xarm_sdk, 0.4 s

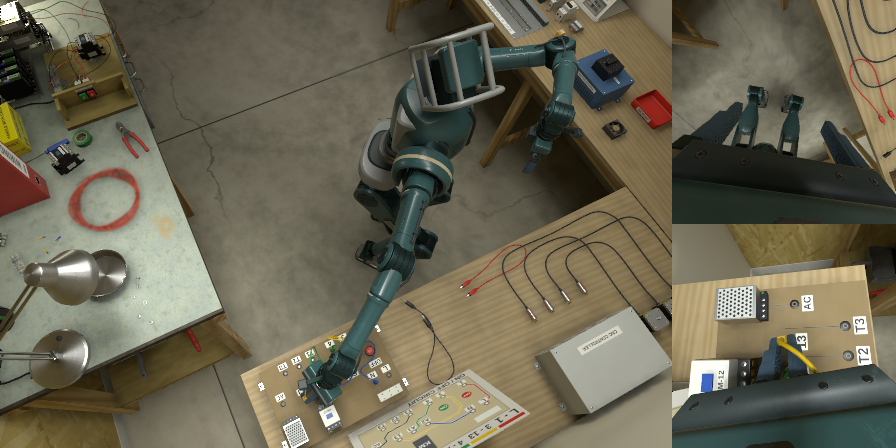R -58 -911 73, -33 -47 -82, -82 57 0, 11. L 352 -13 249, 0 0 -100, 0 -100 0, 110. Base. Camera 37 -969 1532, -13 37 -92, 94 34 1
right.set_servo_cartesian([-57.9, -910.6, 72.8, 179.7, -34.7, -124.3])
right.set_gripper_position(83)
left.set_servo_cartesian([352.1, -13.4, 248.9, 179.9, 0.0, 0.0])
left.set_gripper_position(850)
base.move(0.0, 0.0, 0.0)

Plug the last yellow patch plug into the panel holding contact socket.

right.set_servo_cartesian([-62.7, -907.8, 75.0, 179.7, -34.4, -124.3])
right.set_gripper_position(0)
left.set_servo_cartesian([352.1, -14.3, 248.9, 180.0, 0.0, 0.0])
